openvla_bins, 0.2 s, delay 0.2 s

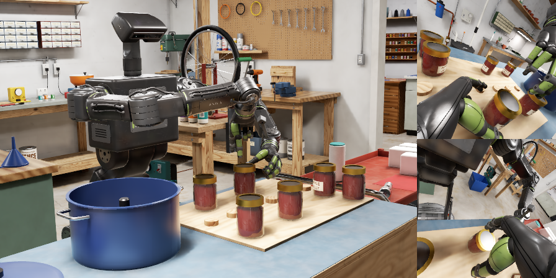R 91 37 1699, 2 99 17, -10 -16 98, 85, tips 15 -4 125, 24 96 126, 6 97 125, -10 41 66, -21 39 60. L 158 106 1797, -68 55 -49, -65 -13 75, 96, tips 15 11 123, 24 -104 125, 7 -105 125, -10 -40 66, -21 -39 59. Base. Camera 1383, -3 -98 -17

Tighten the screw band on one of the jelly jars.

128 128 128 128 128 128 226 128 128 128 128 128 128 128 128 128 128 128 128 128 128 128 119 136 122 128 128 128 255 128 128 128 128 128 128 128 128 128 128 128 128 128 128 128 128 128 128
